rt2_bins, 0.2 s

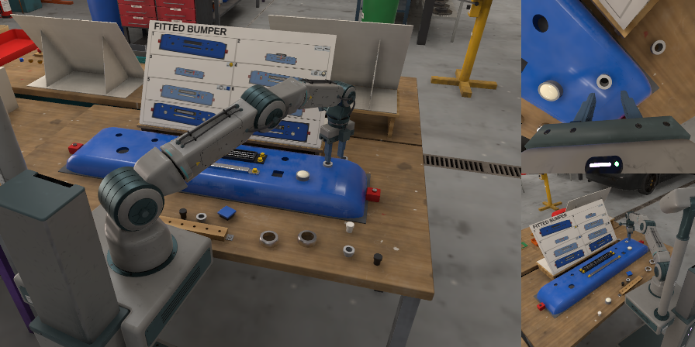R 710 -290 112, -1 0 -100, 85 -53 0, 46. Base. Camera -502 -561 890, 75 33 -57, 41 -91 0

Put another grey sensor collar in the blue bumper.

0 128 127 130 128 128 155 149 128 128 128
